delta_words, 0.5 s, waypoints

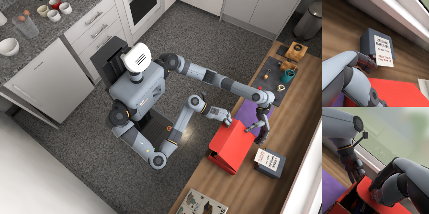R 294 1010 381, 52 81 -26, 73 -59 -35, 0, tips 15 45 121, 24 51 124, 6 51 124, -13 52 121. L 437 1068 312, -71 33 -62, -69 -52 51, 88, tips 17 6 124, 28 -99 125, 6 -99 125, -17 -99 121. Base. Camera 1175, -6 90 43, 100 6 0

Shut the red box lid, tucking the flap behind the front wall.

R right 6 down 28 away 6 tipnear 5 tipright 11t503517492i499488494m500495498r500500500 L down 1 tipaway 0 open 1t500500500i500500500m500500500r500500500 B500500500
